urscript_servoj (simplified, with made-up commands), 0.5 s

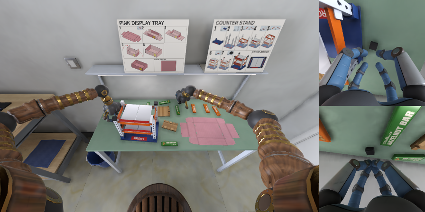R joints 43 71 -95 88 45 -57 -2, 897 -197 62, 59 9 -80, 41 83 39, 4, tips 0 -12 180, 10 0 181, -1 11 180, -11 -1 180. L joints 61 84 -104 102 88 -75 -7, 645 332 64, -5 -13 -99, -67 74 -7, 42, tips 0 31 179, 31 0 179, 0 -31 179, -31 0 179. Torso joints 320. Base. Head 0 46. Camera 119 1 765, 69 0 -72, 0 -100 0
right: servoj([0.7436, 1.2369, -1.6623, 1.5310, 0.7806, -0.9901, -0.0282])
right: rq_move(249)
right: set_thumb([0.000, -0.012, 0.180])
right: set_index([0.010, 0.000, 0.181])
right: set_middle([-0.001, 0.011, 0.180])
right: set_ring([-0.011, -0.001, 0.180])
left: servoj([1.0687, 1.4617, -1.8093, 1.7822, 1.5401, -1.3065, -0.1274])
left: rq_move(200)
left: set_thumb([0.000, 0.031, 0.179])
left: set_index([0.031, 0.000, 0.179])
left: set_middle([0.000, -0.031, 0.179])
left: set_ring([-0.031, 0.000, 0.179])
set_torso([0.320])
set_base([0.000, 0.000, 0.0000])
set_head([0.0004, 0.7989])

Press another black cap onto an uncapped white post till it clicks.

right: servoj([0.6848, 1.2160, -1.6513, 1.4079, 0.7927, -0.9358, -0.0760])
right: rq_move(255)
right: set_thumb([0.000, -0.008, 0.177])
right: set_index([0.003, 0.001, 0.177])
right: set_middle([-0.003, 0.005, 0.176])
right: set_ring([-0.004, -0.002, 0.176])
left: servoj([1.1162, 1.4399, -1.8422, 1.8495, 1.4933, -1.2896, -0.0981])
left: set_middle([0.001, -0.031, 0.179])
set_base([0.000, 0.000, -0.0001])
